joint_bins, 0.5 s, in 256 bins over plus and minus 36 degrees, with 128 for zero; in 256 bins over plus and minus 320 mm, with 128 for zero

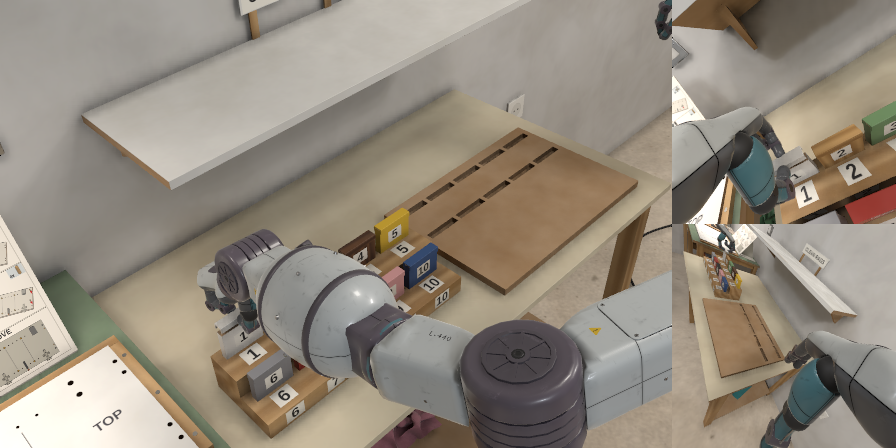R joints 11 62 39 118 88 -87 -19, 508 -531 1081, 0 0 -100, 83 55 0, 119, tips 21 -14 152, 30 130 154, 6 130 155. L joints 98 67 -86 75 83 -41 6, 830 582 912, 2 0 -100, -100 7 -2, 6, tips 25 -39 133, 27 -74 135, 9 -56 78. Torso joints 472. Base. Camera 98 1066 1824, 53 -55 -64, -75 -66 -7

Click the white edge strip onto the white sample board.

128 128 128 128 128 128 128 255 128 128 128 128 128 128 128 128 128 125 125 128 124 131 128 122 0 128 128 128 128 128 128 128 128 128 128 128 128 128
